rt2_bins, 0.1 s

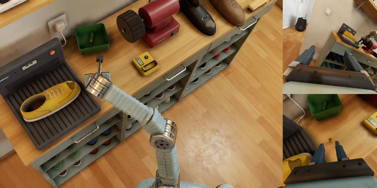R 436 -540 969, 17 -57 -81, -96 -28 0, 36. L 505 243 925, 57 -82 -7, -76 -56 32, 94. Camera 280 70 2169, -3 -42 -91, -99 -12 9

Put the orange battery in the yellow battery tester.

0 129 124 125 128 128 128 165 128 128 128 128 128 128 0
